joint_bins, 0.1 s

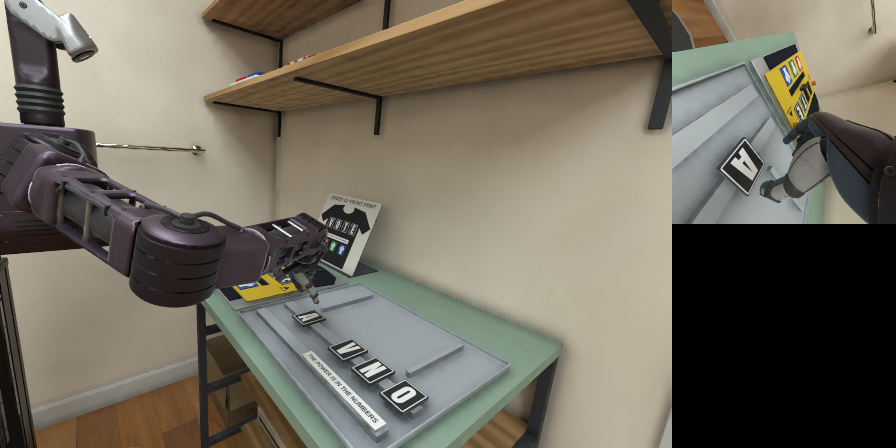R joints 61 62 -69 100 99 -51 -74, 507 -204 873, 41 -2 -91, -4 100 -4, 38, tips 13 4 104, 12 74 105, 5 37 62, -9 34 56, -18 33 50. Torso joints 627. Camera 180 -808 1186, 53 82 -21, 84 -53 6

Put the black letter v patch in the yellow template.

126 131 132 115 137 122 111 121 128 128 128 128 128 128 128 128 128 128 128 128 128 128 128 128
